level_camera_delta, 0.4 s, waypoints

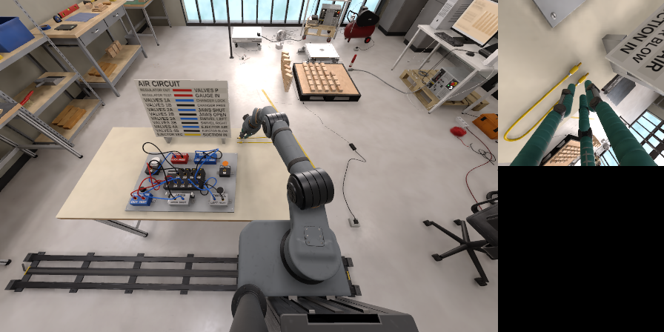R -35 842 796, -30 87 38, -95 -25 -16, 24. Base. Head 0 57. Camera 911, 0 84 54, 100 0 0

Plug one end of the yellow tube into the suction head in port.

R502505499496512508494 B499500500 E497500
